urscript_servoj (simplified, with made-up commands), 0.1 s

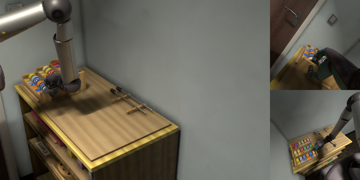R joints 31 72 14 105 -122 -61 10, 386 98 77, 0 56 -83, 0 83 56, 39, tips 15 19 125, 24 73 125, 6 73 125, -9 40 66, -21 39 59. Torso joints 720. Base. Camera -114 -1224 784, 54 70 -46, 79 -61 0
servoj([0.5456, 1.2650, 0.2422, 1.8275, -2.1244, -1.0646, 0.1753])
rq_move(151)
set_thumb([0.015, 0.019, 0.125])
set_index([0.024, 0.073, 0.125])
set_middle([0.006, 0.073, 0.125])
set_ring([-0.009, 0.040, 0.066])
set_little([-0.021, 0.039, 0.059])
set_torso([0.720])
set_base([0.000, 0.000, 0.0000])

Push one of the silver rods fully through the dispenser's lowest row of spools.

servoj([0.5568, 1.2624, 0.2368, 1.8231, -2.1405, -1.0739, 0.1824])
rq_move(156)
set_thumb([0.016, 0.023, 0.124])
set_index([0.023, 0.079, 0.125])
set_middle([0.006, 0.079, 0.125])
set_ring([-0.010, 0.041, 0.066])
set_base([0.000, 0.000, -0.0001])
